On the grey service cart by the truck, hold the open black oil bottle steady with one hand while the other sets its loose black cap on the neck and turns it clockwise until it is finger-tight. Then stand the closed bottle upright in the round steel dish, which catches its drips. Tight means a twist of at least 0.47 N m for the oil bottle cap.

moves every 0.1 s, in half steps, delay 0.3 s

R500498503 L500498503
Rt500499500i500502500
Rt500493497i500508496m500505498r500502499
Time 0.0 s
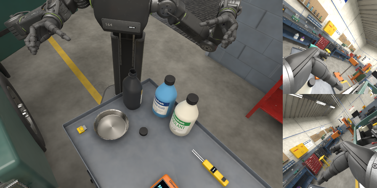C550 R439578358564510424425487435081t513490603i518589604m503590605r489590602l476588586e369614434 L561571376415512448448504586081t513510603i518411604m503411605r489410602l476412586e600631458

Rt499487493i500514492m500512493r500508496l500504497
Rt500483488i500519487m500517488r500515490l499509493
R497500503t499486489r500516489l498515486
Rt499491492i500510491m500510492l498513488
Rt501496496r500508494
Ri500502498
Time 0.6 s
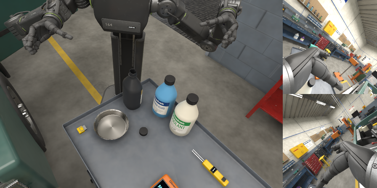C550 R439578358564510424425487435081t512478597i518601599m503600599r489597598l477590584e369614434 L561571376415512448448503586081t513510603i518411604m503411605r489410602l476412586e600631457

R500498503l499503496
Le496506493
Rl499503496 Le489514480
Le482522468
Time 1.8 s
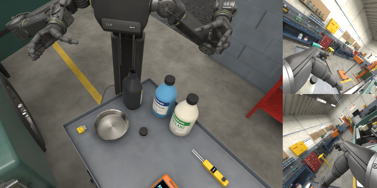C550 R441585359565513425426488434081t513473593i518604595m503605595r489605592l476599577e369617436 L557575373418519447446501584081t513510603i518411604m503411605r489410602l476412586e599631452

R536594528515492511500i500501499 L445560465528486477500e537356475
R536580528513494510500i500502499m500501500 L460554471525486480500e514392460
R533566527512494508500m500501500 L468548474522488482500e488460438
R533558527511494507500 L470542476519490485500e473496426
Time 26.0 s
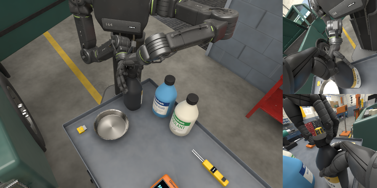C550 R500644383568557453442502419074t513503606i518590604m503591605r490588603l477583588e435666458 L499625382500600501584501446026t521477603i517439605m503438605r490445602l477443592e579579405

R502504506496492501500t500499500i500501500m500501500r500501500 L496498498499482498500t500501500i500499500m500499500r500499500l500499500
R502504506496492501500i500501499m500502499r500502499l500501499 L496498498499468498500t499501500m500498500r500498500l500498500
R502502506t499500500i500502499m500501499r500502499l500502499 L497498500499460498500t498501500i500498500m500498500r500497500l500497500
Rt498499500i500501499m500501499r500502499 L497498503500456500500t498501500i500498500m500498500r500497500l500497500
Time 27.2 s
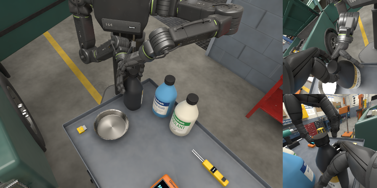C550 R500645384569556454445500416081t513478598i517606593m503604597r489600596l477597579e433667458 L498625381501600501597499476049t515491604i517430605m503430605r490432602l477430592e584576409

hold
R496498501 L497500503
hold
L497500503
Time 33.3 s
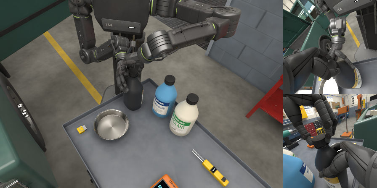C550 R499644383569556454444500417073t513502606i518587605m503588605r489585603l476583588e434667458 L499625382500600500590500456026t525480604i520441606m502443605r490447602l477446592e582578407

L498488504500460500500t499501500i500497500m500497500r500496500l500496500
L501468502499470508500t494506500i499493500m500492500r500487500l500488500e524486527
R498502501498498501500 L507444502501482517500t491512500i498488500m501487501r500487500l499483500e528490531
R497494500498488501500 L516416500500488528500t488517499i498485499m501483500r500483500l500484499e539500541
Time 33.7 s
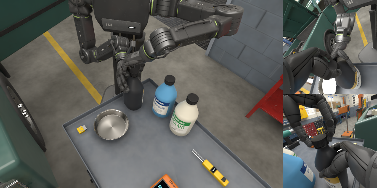C550 R500644384569556454445501417073t513502606i519586605m504587605r489585603l476583588e433667458 L499625382500600500596500473031t526484604i520439606m502442605r490446602l477445592e585577410

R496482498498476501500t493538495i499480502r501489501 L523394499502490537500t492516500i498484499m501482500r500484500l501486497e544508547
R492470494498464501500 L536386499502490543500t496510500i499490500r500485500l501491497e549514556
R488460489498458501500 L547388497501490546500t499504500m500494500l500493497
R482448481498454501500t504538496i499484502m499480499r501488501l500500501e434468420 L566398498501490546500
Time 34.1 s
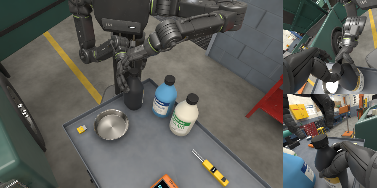C550 R500644384570556456446501416072t512502606i519586605m504587605r489585603l476583588e433666458 L500617382492600500599508491055t517495604i519427606m503429606r490431603l476427592e589576415

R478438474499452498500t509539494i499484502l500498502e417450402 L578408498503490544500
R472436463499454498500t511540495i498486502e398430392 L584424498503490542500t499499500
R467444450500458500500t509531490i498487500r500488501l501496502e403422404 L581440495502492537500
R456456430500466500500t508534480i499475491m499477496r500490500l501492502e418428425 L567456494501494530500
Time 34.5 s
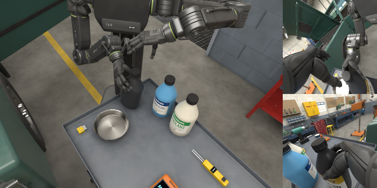C550 R499639382578557473467500406067t501503605i519579606m505584606r489585603l476583588e425664449 L507598381466594499594534497076t513505604i518417606m503417605r490416603l477418589e598579425

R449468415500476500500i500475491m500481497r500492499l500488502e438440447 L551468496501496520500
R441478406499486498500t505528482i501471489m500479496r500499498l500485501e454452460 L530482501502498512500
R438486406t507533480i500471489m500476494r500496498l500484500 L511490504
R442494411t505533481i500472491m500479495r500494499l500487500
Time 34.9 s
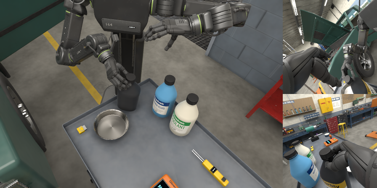C550 R494630375582557493492500400023t512531602i516566608m504568605r490572604l477578591e409652433 L520586380446584498584554502075t512504604i518417606m503417605r490416603l477418589e604583436

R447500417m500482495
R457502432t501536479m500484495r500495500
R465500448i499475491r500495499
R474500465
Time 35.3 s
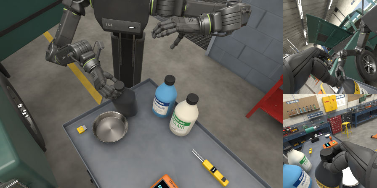C550 R485628359583556499498501400022t516526603i517561605m504560606r490567602l477558592e403645427 L524584380442581498581558504075t512504604i518417606m503417605r490416603l477418589e605584438

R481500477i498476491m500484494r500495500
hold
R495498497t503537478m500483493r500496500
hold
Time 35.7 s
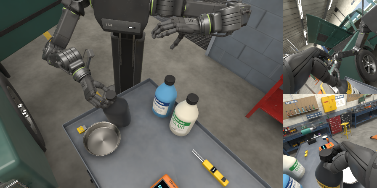C550 R479628348583556499498501400022t514526604i519560606m504560607r490560601l477555592e401641424 L524584379442581498581558504075t512504604i518417606m503417605r490416603l477418589e605584438

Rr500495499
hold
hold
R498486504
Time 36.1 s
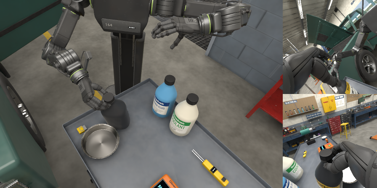C550 R478629347583556498498500400022t513526603i518560605m504560607r489559602l477555592e401641424 L524584380442581498581558504075t512504604i518417606m503417605r490416603l477418589e605584438

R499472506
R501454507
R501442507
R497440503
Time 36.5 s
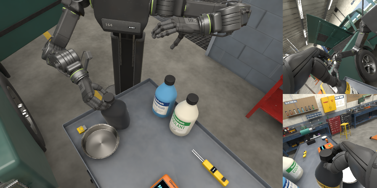C550 R478628347583556498498500400022t513526604i518560605m504560607r489559602l477555592e401641424 L524584379442581498581558504075t512504604i518417606m503417605r490416603l477418589e605584438

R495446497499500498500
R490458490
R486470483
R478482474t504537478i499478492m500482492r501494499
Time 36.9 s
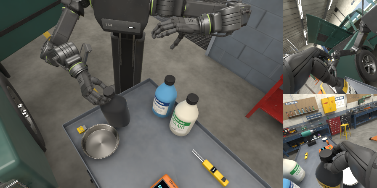C550 R478622347582557498498500400022t512525604i518559605m504560607r489559602l477555592e402637421 L524584379442581498581558504075t512504604i518417606m503417605r490416603l477418589e605584438

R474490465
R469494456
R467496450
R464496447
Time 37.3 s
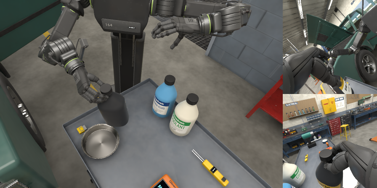C550 R476615344583556498498500400022t512525604i518559605m504560607r489560602l477555592e402634418 L524584379442581498581558504075t512504604i518417606m503417605r490416603l477418589e605584438

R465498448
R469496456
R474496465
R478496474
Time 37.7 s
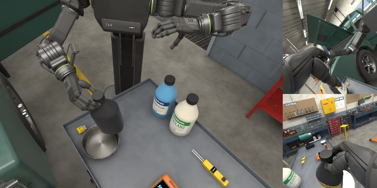C550 R472615337583556498498500400022t510525603i517559605m504560606r489560602l477555592e402631415 L524584379442581498581558504075t512504604i518417606m503417605r490416603l477418589e605584438

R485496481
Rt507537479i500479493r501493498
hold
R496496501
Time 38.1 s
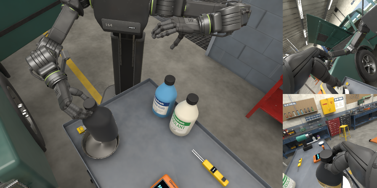C550 R467615328583556498498500400022t510525603i517559605m504560606r489560602l477555592e403627413 L524584379442581498581558504075t512504604i518417606m503417605r490416603l477418589e605584438

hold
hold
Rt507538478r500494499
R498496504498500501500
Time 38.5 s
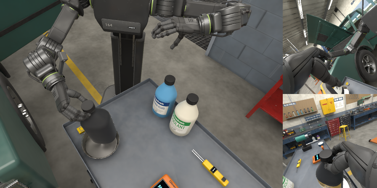C550 R466615326583556498498500400022t510525603i517559605m504560606r490560602l477555592e404627412 L524584379442581498581558504075t512504604i518417606m503417605r490416603l477418589e605584438

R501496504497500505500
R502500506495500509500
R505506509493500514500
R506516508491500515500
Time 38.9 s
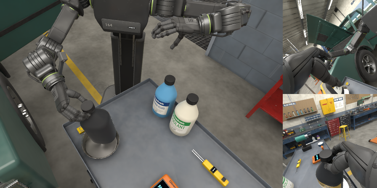C550 R466615326583556498498499400022t511525603i517559605m504560606r490560602l477555592e404627412 L524584379442581498581558504075t512504604i518417606m503417605r490416603l477418589e605584438

R506524508492500512500
R504530507
R502534509498500504500t508538478i500480493m499482492
R502530512
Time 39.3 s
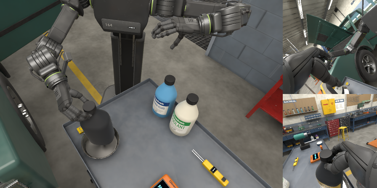C550 R467617327578562495498496400022t511525603i517559605m504560606r490559602l477555592e403626412 L524584379442581498581558504075t512504604i518417606m503417605r490416603l477418589e605584438

R504526515
R505516519
R506508523
R507500528
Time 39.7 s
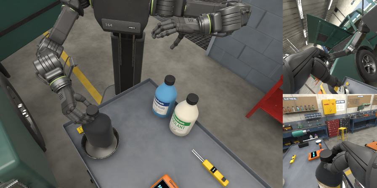C550 R467622327576565494498493400022t512525604i518559605m503560606r490558602l477555592e403629414 L524584379442581498581558504075t512504604i518417606m503417605r490416603l477418589e605584438

R510496531
R511496535e490508510
R515498540502498499500e489508512
R518498544t504538478r500495499
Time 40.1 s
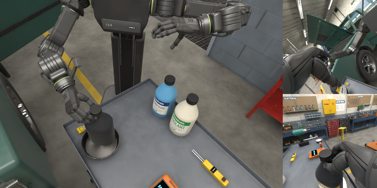C550 R469625331575565494498493400022t514525604i518559605m502559605r490557601l477555592e403632416 L524584379442581498581558504075t512504604i518417606m503417605r490416603l477418589e605584438

R519498549
R521498550i499482494r500495499
R519496549
R517496546
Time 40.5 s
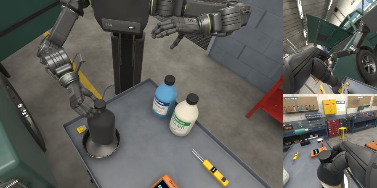C550 R471625336575566493498492400022t513525604i518558605m502560606r490559601l477555592e401634418 L524584379442581498581558504075t512504604i518417606m503417605r490416603l477418589e605584438

R514496543
R512496537
R510498528
R505496519
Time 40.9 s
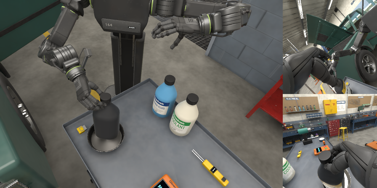C550 R475625343575565494498493400022t511525604i518558605m502561606r489560601l477555592e400637421 L524584379442581498581558504075t512504604i518417606m503417605r490416603l477418589e605584438

R502496512
hold
hold
R499494498
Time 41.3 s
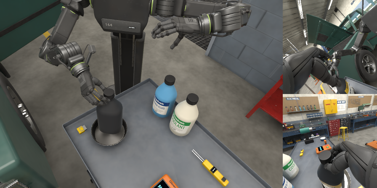C550 R477625349575565494498493400022t511525604i518558605m502560606r489560601l477555592e400638422 L524584380442581498581558504075t512504604i518417606m503417605r490416603l477418589e605584438

R498492491503500497500
R495490481
R492488475505500496500
R490492472
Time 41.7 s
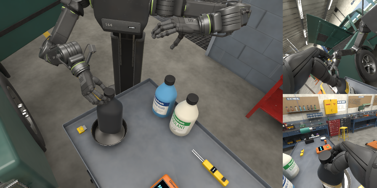C550 R477625349575565494498493400022t511525604i518558605m502560606r489560601l477555592e400638422 L524584379442581498581558504075t512504604i518417606m503417605r490416603l477418589e605584438

R490496472503500497500
R491500474503500497500
R493504479t506538478m502482492r500497499
R494508489
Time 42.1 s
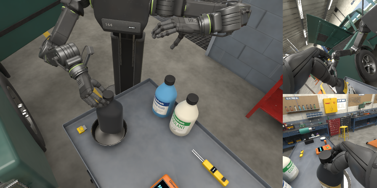C550 R477624345576564496498495400022t512525604i518558605m502560606r489558601l477555592e401636420 L524584379442581498581558504075t512504604i518417606m503417605r490416603l477418589e605584438

R496510498
R497508503
R497506503
R497502503
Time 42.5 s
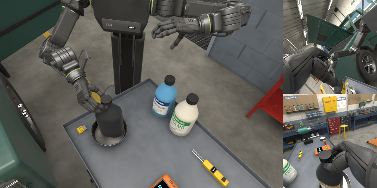C550 R476625341577564497499497400021t512525604i518558605m502559605r489556600l477555592e402635419 L524584379442581498581558504075t512504604i518417606m503417605r490416603l477418589e605584438

hold
hold
R501504502t503531486i499486496m501486494r500499500
R504504502t501511497i500495499m500495499
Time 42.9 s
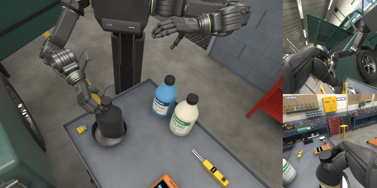C550 R476627341577564497499497400021t513525604i518558605m502559605r489556600l477555592e402636419 L524584380442581498581558504075t512504604i518417606m503417605r490416603l477418589e605584438

R504504502t500499500i500501500m500501500r500501500l500501500
R504504502t500499500i500501500m500502500r500502500l500502500
R501502502t499499500i500502500m500503500r500503500l500503500
R496496501t499499500i500502500m500503500r500503500l500503500
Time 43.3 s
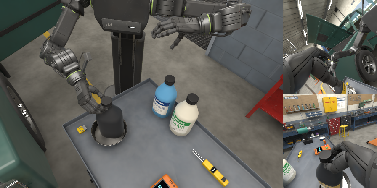C550 R476627341577564497499496400022t513524604i518559606m503559605r489556600l477555592e402636419 L524584380442581498581558504075t512504604i518417606m503417605r490416603l477418589e605584438

R486488501t499494500i500505500m500505500r500506501l500507500
R474478503t500486500i500510500m500510500r500512501l500512500
R455464506t500482499i500514499m500514500r500516501l500517499
R438448507t500482500i500516500m501517500r500519501l500517498
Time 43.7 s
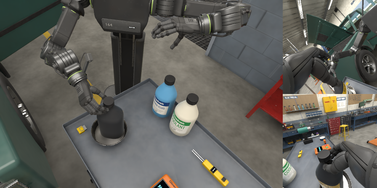C550 R477627340577564497498497400028t513521604i518561606m502562605r489559600l477558592e403636419 L524584380442581498581558504075t512504604i518417606m503417605r490416603l477418589e605584438

R418434510500498500500t500483500i500517499m501518500r500517501l500515496
R406426515t500486499i500514498m501515499r500516500l499511495
R406430521t500492499i500507499m500507500r500508500
R415438523m500501500r500502500e439458514
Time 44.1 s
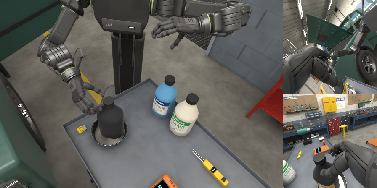C550 R470622341577564497498497400059t513504604i518576605m503576605r489576602l477576591e399634419 L524584380442581498581558504075t512504604i518417606m503417605r490416603l477418589e605584438

R434450521e440456515
R451464517l500502499e453464513
R470478511
hold
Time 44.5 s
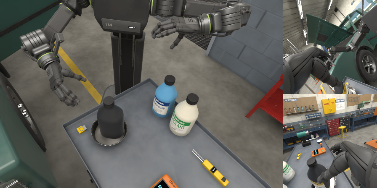C550 R455611343577564497499497400081t512491604i518589604m503589605r489590602l477585587e389628421 L524584380442581498581558504075t512504604i518417606m503417605r490416603l477418589e605584438

hold
hold
hold
hold
